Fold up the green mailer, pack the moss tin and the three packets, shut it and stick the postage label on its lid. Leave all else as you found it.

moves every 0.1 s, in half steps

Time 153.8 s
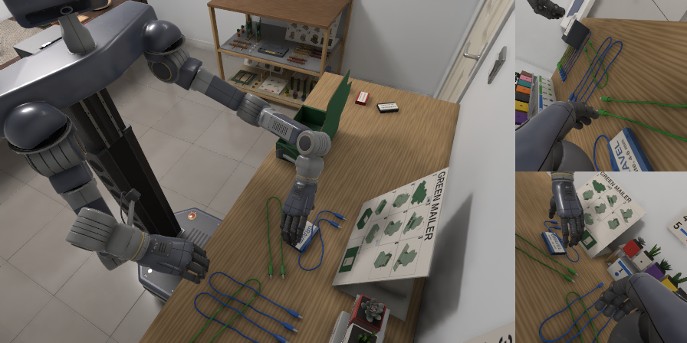C550 R452669322514599499599486494042t515518624i521575625m504575625r488576622l473577610e393689343 L521692361523596482561500579096t515518620i521388621m504388622r487388619l472390598e488661451

hold
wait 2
L501498503
hold
hold
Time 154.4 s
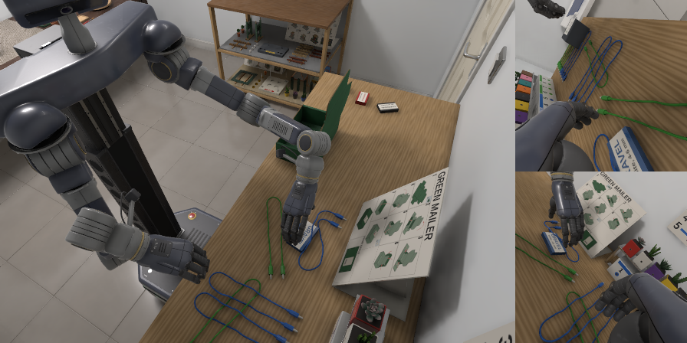C550 R452669322514599500599486494042t515518624i521575625m504575625r488576622l473577610e393689343 L521692362523596482561500579096t515518620i521388621m504388622r487388619l472390598e488661452

hold
L500522504
L500544504
L499548504
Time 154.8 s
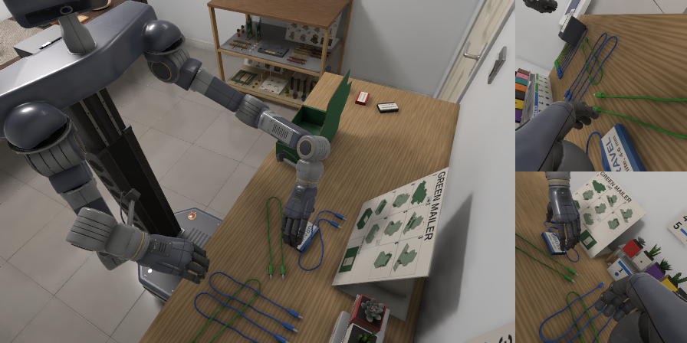C550 R452669322514599500599486494042t515518624i521575625m504575625r488576622l473577610e393689343 L522698362523596482561500579096t515518620i521388621m504388622r487388619l472390598e487663452

L497540501501500498500
L497538501
L497532503500500500500
L499518504
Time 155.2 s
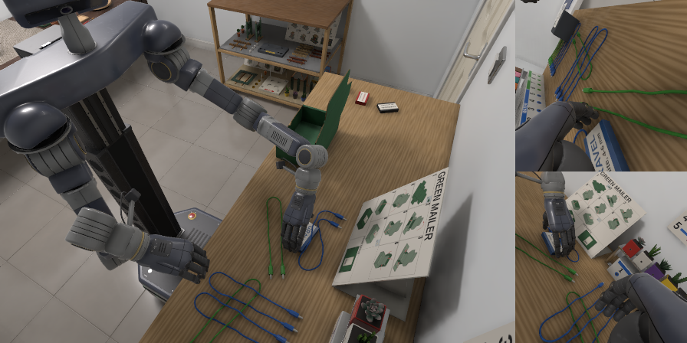C550 R452669322514599500599486494042t515518624i521575625m504575625r488576622l473577610e393689343 L522706362523596483561500579096t515518620i521388621m504388622r487388619l472390598e485666452

L499506502
hold
hold
Lt500496502i500503502m500504502r500504502l500504503
Lt500488504i500511505m500512503r500512503l500510506
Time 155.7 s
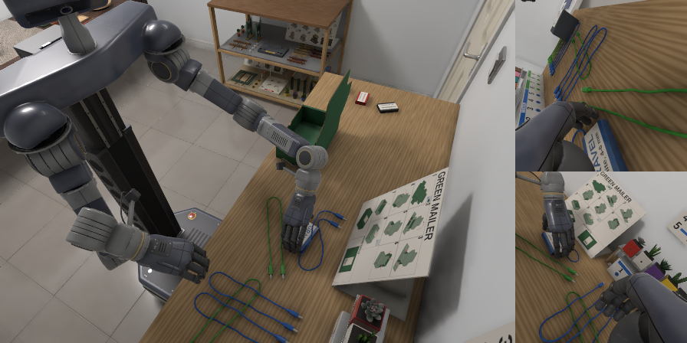C550 R452669322514599500599486494042t515518624i521575625m504575625r488576622l473577610e393689343 L522706362523596482561500579096t515518620i521389621m504388622r487388619l472391599e485666451

Lt500488504r500512503l500510506
Lt500491503i500511503m500510502r500510501l500508505
Lt500496501i500507501m500506501
Lt500506498i500502501m500501501r500505500l501504502
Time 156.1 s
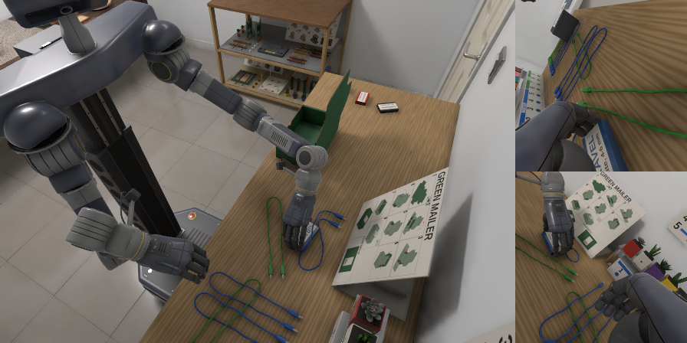C550 R452669322514599500599486494042t515518624i521575625m504575625r488576622l473577610e393689343 L522706362523596482561500579093t515508624i521400625m504400625r488402622l472401605e485666451

Lt500498500i499503501m500502500
Lt500489502i499506502m500503500
L497498503502500501500t500487502i499509502m500505500
L494492504508500512500t500487503i500511501m500510500r500502500l500501501
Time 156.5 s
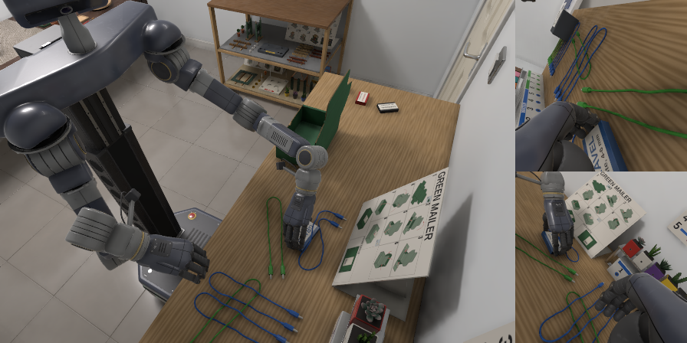C550 R452669322514599500599486494042t515518624i521575625m504575625r488576622l473577610e393689343 L522706362523596483561499579092t515508624i521401626m504401625r488405622l473404606e485666451

L491486507515500521500t500484504i500515500r500506500l500505502
L485484511514500519500t500482504
L478486517512500513500t501479504i500510500
L474488522507500509500i500508501m500506500r500501500e506498513
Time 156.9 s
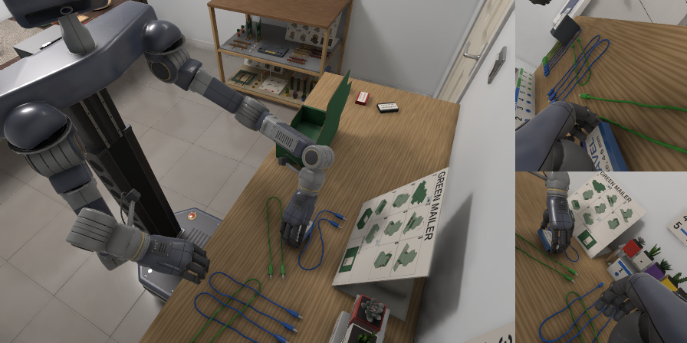C550 R452669322514599500599486494042t515518624i521575625m504575625r488576622l473577610e393689343 L518704365510599493561499579091t515510624i521405625m504404625r487410622l473411609e487661448

L471486525504500506500
L467484528t500481504i500510501r500502500
L465480529
L460474529495500496500
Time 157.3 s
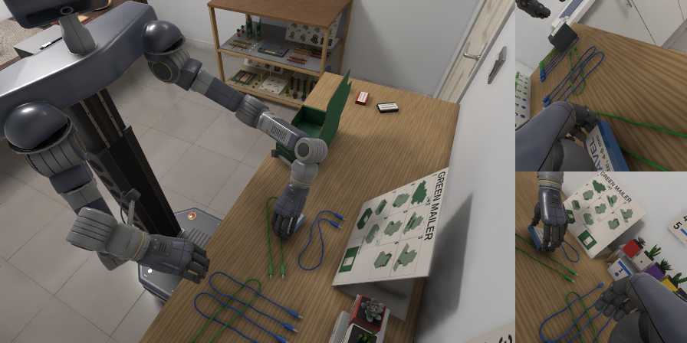C550 R452669322514599500599486494042t515518624i521575625m504575625r488576622l473577610e393689343 L512701370508600495561499579091t516509624i521404625m504403625r487410622l473411609e486665454

L457468532491500490500
L456464534490500487500
L457464532490500487500
L472476521493500491500t498482503i500511501
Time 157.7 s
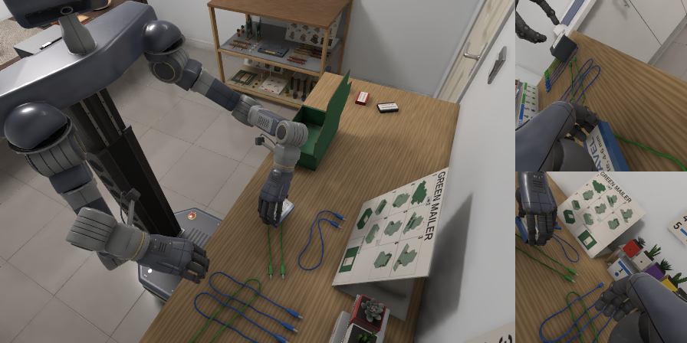C550 R452668322514599500599486494042t515518624i521575625m504575625r488576622l473577610e393689343 L503693377517598487561500579090t516509624i521404625m504404625r487410622l473411609e481672465

hold
hold
hold
hold
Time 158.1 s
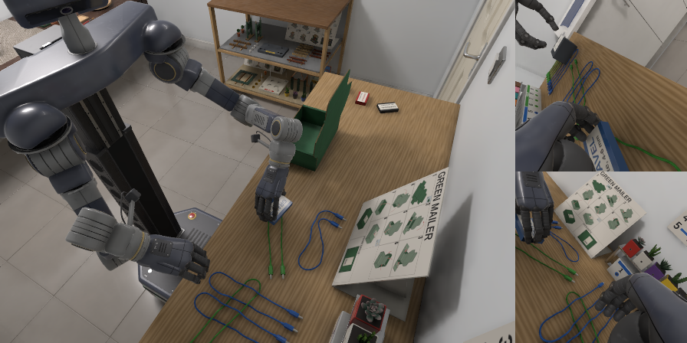C550 R453669322514599500599486494042t515518624i521575625m504575625r488576622l473577610e393689343 L502693377518597486561500579090t515509624i521404625m504404625r487410622l473411609e481673466

Lt500483503i500510501m501507500
L498486521501498498500t500484503
L499468556499492497500t500485503i500509501m500506500
L500456580495486496500
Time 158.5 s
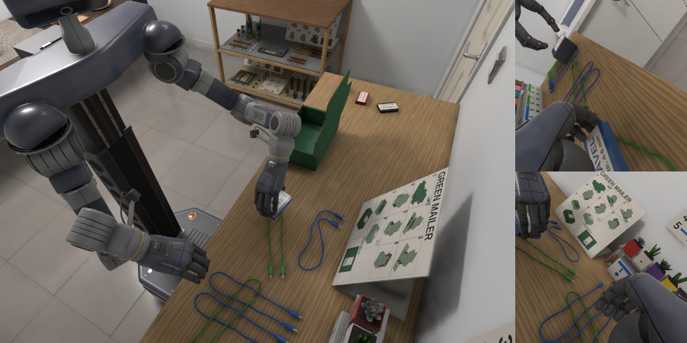C550 R452669322514599500599486494042t515518624i521575625m504575625r488576622l473577610e393689343 L502690383520597487559499581090t515510624i521404625m504404625r487410622l473411609e480674469

L502452587496486494500e483508558
L506454588498486495500
L511460591497488497500
L518470589499492497500
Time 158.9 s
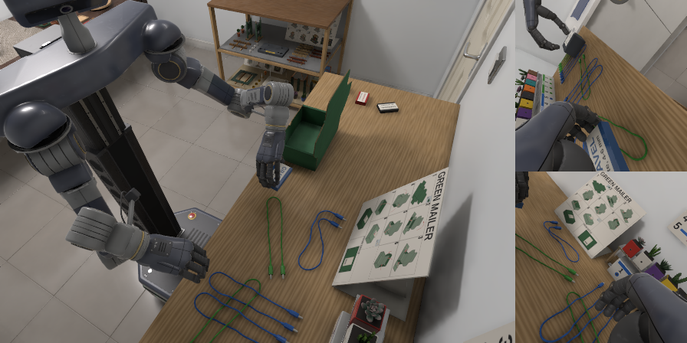C550 R452669322514599500599486494042t515518624i521575625m504575625r488576622l473577610e393689343 L504680402525596486550500587091t515510624i521404625m504404625r487410622l473410609e475676481

L529480589501496498500
L535488589500498500500
L540494589500498500500
L542498588e495482550
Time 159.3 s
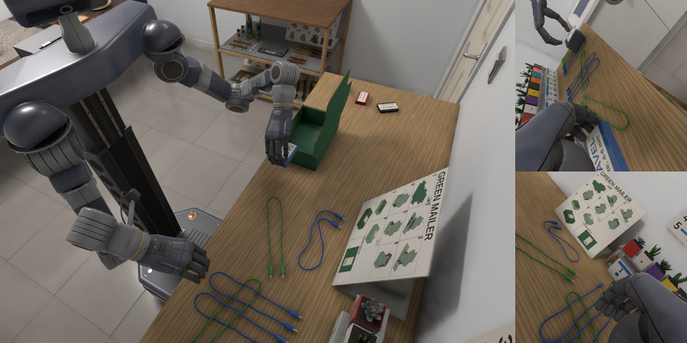C550 R452669322514599500599486494042t515518624i521575625m504575625r488576622l473577610e393689343 L511677421526596486548500588091t515510624i521404625m504404625r487410622l473410609e472677489

L542498588e499470562
L542498588e499462566
L541498587e497464557
L541496585e498460553
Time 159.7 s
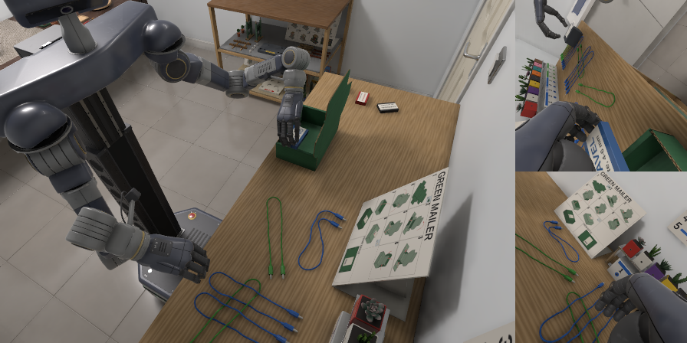C550 R452668322514599499599486494042t515518624i521575625m504575625r488576622l473577610e393689343 L521677440526596486548500588091t515510624i521404625m504404625r487410622l473410609e471670503

L541496585e499460547
L541500585e499456547
L541502585e500458537
L539520576e499476519
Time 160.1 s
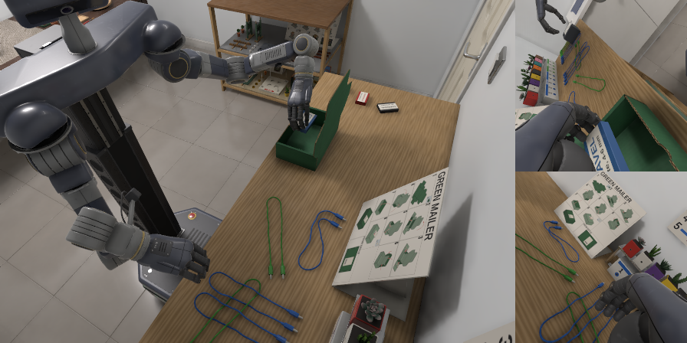C550 R452668322514599499599486494042t515518624i521575625m504575625r488576622l473577610e393689343 L531677459526596486548500588091t515510624i521404625m504404625r487410622l473410609e470661513

L533548558
L524572538t500486503
L516582519
L508574507
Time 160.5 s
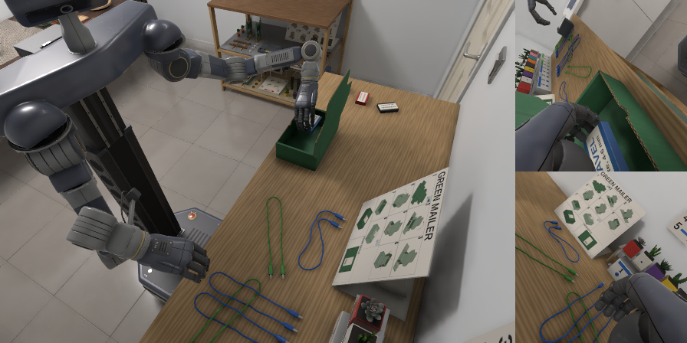C550 R453669322514599499599486494042t515518624i521575625m504575625r488576622l473577610e393689343 L537692469525596486548500588091t515510624i521405625m504404625r487410622l473410609e469663512

L501556503
L498542499
L498538499e495510496
L498528499e498504499
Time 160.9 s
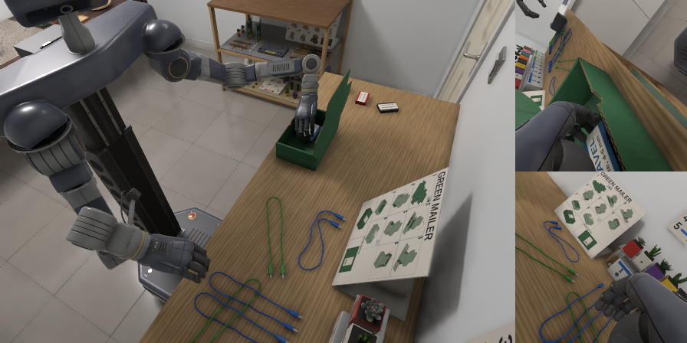C550 R452669322514599499599486494042t515518624i521575625m504575625r488576622l473577610e393689343 L538703469526596486548500588091t515510624i521405625m504404625r487410622l473410609e467667510

L498512499
hold
Lt499484503i499510501
Lt499483504
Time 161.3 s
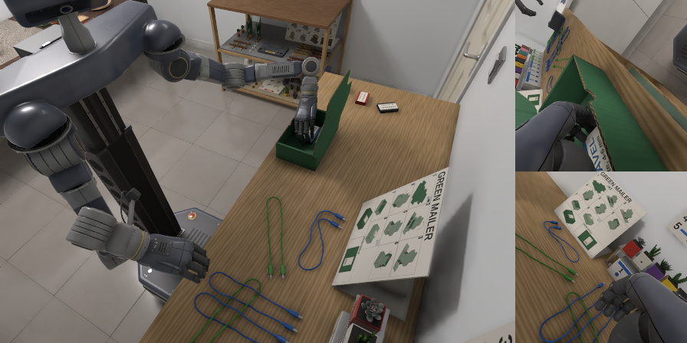C550 R452668322514599499599486494042t515518624i521575625m504575625r488576622l473577610e393689343 L538705469526596486548499588091t515510624i521405625m504404625r487410622l473410609e467667510

Lt500491502i500505500m500503500r500501500l500499500
Lt501500500i501500500m501500500r501500500l500499500
Lt500502499i500498500m500498500r500498500
Lt500503498i500497500m500497500r500497500l500498499
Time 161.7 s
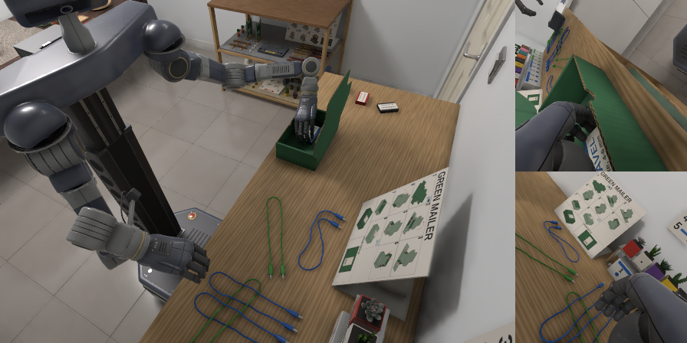C550 R453669322514599499599486494042t515518624i521575625m504575625r488576622l473577610e393689343 L538705469526596487548499588094t515512623i522403625m504403625r488409622l473410609e467667510

Lt500503498i500496500m499496500r500495500l500496499
Lt500506497i500495500m500491500r500491500l500492497
Lt500503499i500491498m500491499r500487499l499487494
Lt499500500l500491496
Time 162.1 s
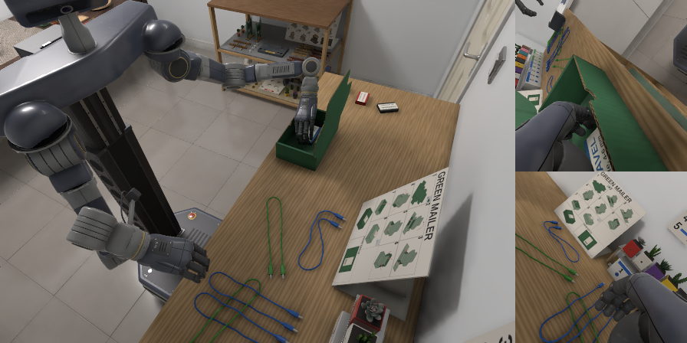C550 R452668322514599499599486494042t515518624i521575625m504575625r488576622l473577610e393689343 L538705469526596486548500588096t515517621i522395624m504394625r488398621l473401605e467667510

L496490499t500497502r500492499l500495497
L496474499l499495497
L494454498t500498501r500497500
L493436497
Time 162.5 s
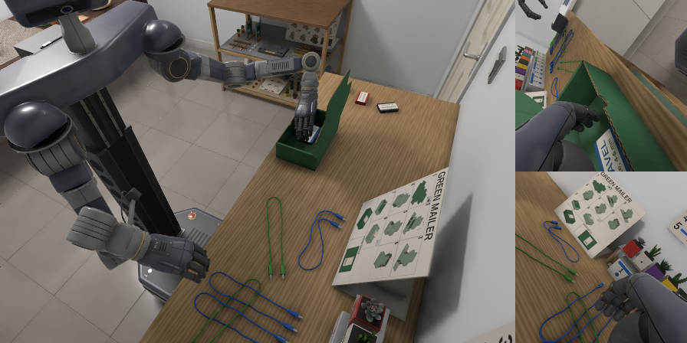C550 R453668322514599499599486494042t515518624i521575625m504575625r488576622l473577610e393689343 L537698469526596486548500588096t515514622i522392623m504392624r487392621l472395602e468666511

L488422497500498500500
L483412493499496502500e509472514
L479420487500486506500e505476515
L474440479502472512500
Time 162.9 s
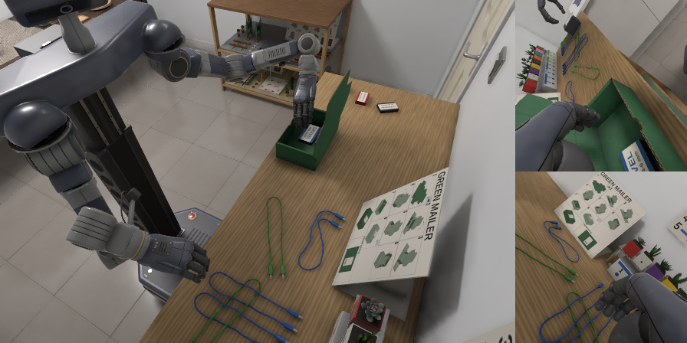C550 R452668322514599499599486494042t515518624i521575625m504575625r488576622l473577610e393689343 L534681467524596489540501591096t515513622i522392623m504392624r487391621l472395601e469661514

L471458471503464514500
L472472467500462515500
L474482468500460515500
L475486471500460515500
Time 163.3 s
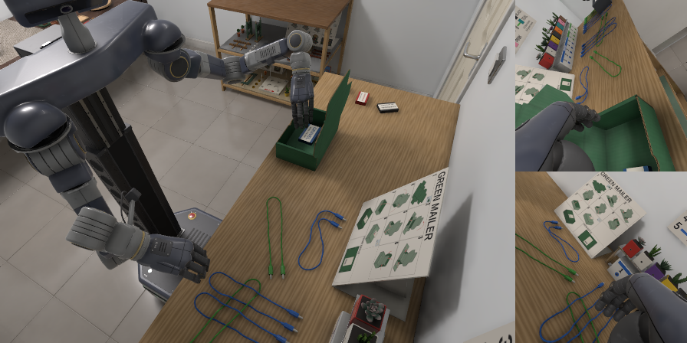C550 R452669322514599499599486494042t515518624i521575625m504575625r488576622l473577610e393689343 L528676460515599496512502599096t515514622i522392623m504392624r487391621l472395601e467663514

L475486471500460515500
L476484469500460515500
L475484471502460516500e499500502
L475484471502462516500e501498503
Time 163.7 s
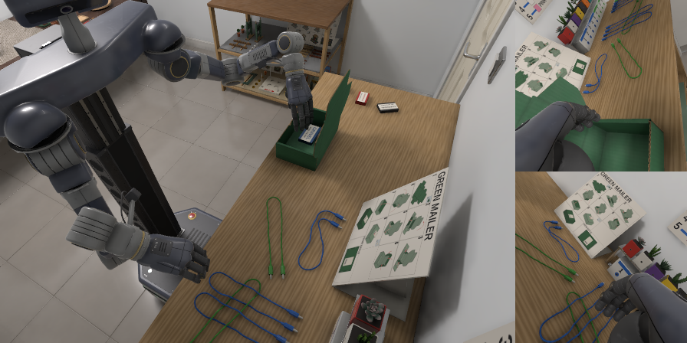C550 R452669322514599499599486494042t515518624i521575625m504575625r488576622l473577610e393689343 L523673454504600500481501598096t515514622i522392623m504392624r487391621l472395601e466665514

L481488477500470511500e499500502
L490494487500486504500e501500498
hold
hold
hold
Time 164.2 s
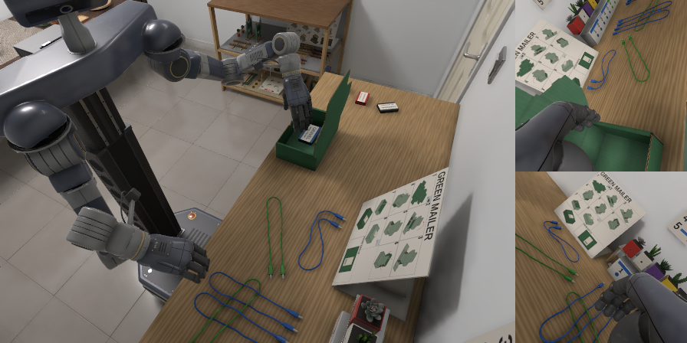C550 R452669322514599499599486494042t515518624i521575625m504575625r488576622l473577610e393689343 L521672452500600501472500596096t515514622i522392623m504392624r487391621l472395601e466664514

L497498501 B500502500
B500508500
B500516500
B500525500
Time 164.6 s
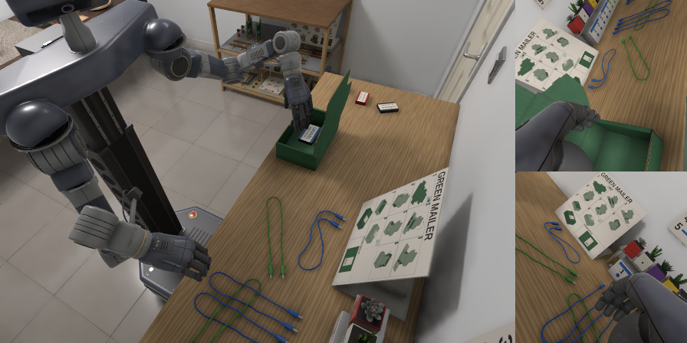C550 R454669324514599500599486494042t515518624i521575625m504575625r488576622l473577610e395689346 L522671454501600501472499596096t515514622i522392623m504392624r487391621l472395601e467664517

B500533500
B500540500
B500546500
B500552499
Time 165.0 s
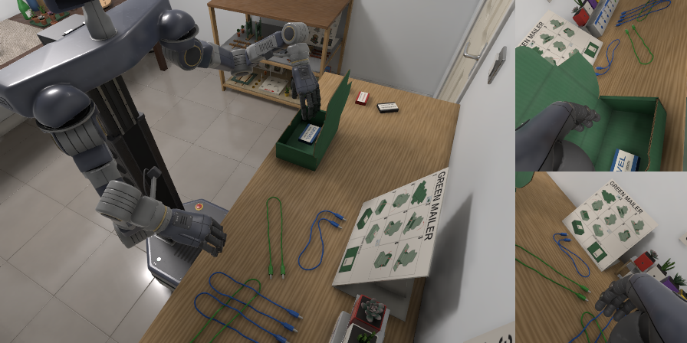C550 R462669340514599500599486494042t515518624i521575625m504575625r488576622l473577610e403689361 L530671469500600501472499596096t515514622i522392623m504392624r487391621l472395601e475664532

B500556499
B500560500
B500563500
B500564499
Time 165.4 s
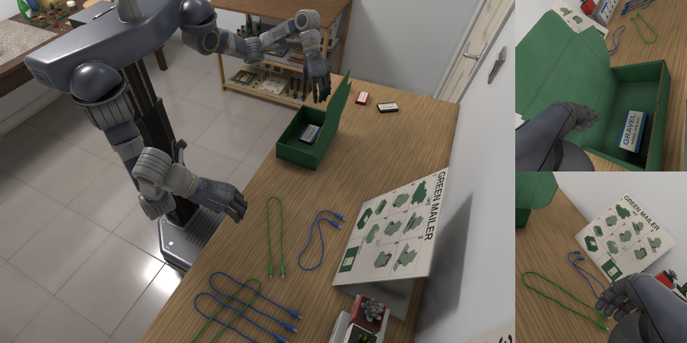C550 R474669363514599500599486494042t515518624i521575625m504575625r488576622l473577610e415689384 L543671492500600501472499596096t515514622i522392623m504392624r487391621l472395601e488664554

B500564499
B500564500
B500562500
B500559500
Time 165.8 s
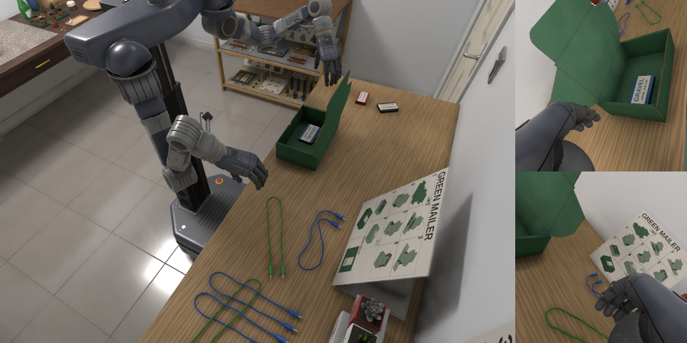C550 R488668387514599499599486494042t515518624i521575625m504575625r488576622l473577610e428689409 L556672517500600500472500596096t515514622i522392623m504392624r487391621l472395601e501664579

B500554500
B500549499
B500543499
B500537500
